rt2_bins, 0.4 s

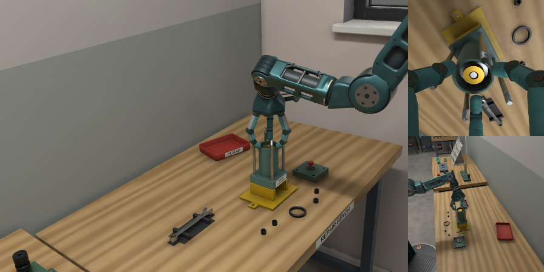R 482 217 184, 0 0 -100, -87 50 0, 54, tips 0 -38 152, 27 16 153, -32 18 152. Base. Camera -562 748 729, 87 -28 -41, -33 -94 -7

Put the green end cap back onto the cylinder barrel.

0 132 115 164 128 127 135 163 128 130 128 131 130 127 128 128 128 128 128 128
